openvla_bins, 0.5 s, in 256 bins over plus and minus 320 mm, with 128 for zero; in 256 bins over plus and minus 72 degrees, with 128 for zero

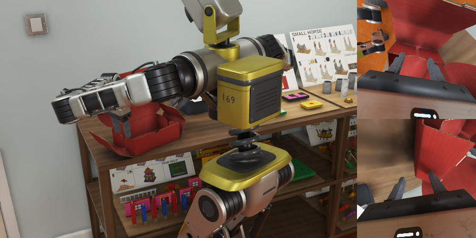R -16 -53 1735, -68 65 34, -49 -6 -87, 60. L -210 49 1563, 15 87 47, -66 -27 70, 58. Base. Camera 718, -4 -92 -38

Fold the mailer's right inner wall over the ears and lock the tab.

123 131 124 127 127 128 140 128 128 128 129 128 129 138 128 128 128
